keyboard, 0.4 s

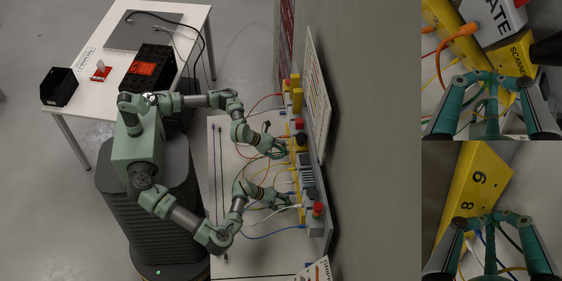R 163 1678 941, 79 61 0, -61 79 0, 7, tips 0 -8 143, 13 5 145, -13 4 145. L 158 1514 1108, 77 64 1, 64 -77 1, 7, tips 0 8 143, 13 -5 145, -12 -3 145. Base. Camera 2553, -8 78 62, 99 11 0

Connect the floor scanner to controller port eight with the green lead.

R> d10 w1 j1 x7 middle 1 0 -1 L> d11 w1 j1 x7
